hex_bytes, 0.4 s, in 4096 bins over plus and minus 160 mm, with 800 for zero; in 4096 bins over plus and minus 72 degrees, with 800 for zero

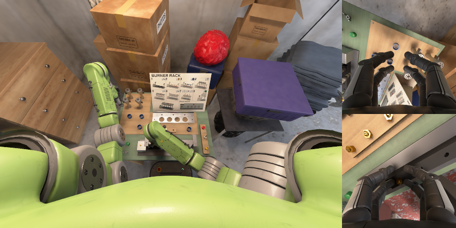R -82 761 181, 0 100 0, 86 0 -51, 20, tips 19 -18 146, 18 18 146, -18 18 147, -18 -19 147. L -340 623 413, 0 100 0, -34 0 94, 22, tips 18 19 146, 18 -19 146, -18 -19 146, -18 19 146. Base. Head 0 62. Camera 811, 0 88 47, 100 0 0

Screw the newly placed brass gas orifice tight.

7FC7FC80D8018057F1D71800800800800800800800800800800800800800800800800800800D3D800800800800800800800800800800800800800800800800800
